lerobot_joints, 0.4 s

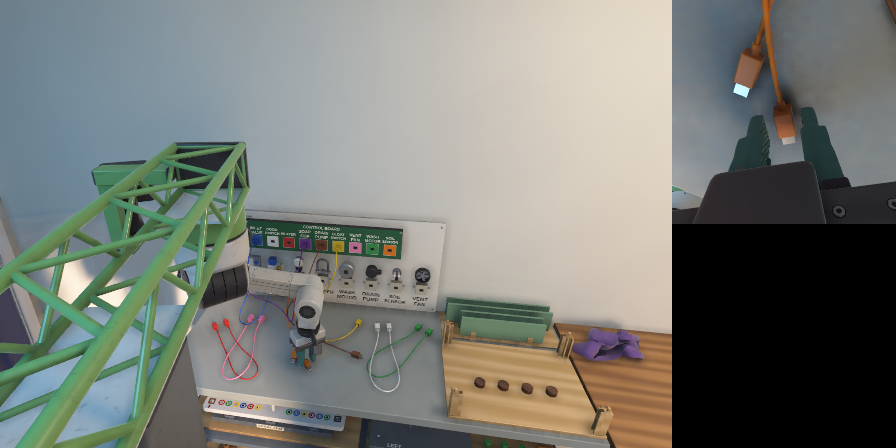R joints -31 66 115 119 -50 -86 -125, 591 -161 32, 12 6 -99, 47 -88 0, 29. Torso joints 535. Base. Camera -387 -212 930, 91 -4 -42, -4 -100 0
{"j1.pos": -30.7, "j2.pos": 65.8, "j3.pos": 115.5, "j4.pos": 118.9, "j5.pos": -50.1, "j6.pos": -86.1, "j7.pos": -125.2, "grip.pos": 31, "t1.pos": 535.2, "forward.pos": 0.0, "left.pos": 0.0, "turn_left.pos": 0.0}

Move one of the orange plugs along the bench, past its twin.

{"j1.pos": -30.9, "j2.pos": 64.6, "j3.pos": 116.7, "j4.pos": 117.3, "j5.pos": -48.6, "j6.pos": -84.9, "j7.pos": -124.6, "grip.pos": 31, "t1.pos": 535.3, "forward.pos": 0.1, "left.pos": 0.0, "turn_left.pos": 0.0}
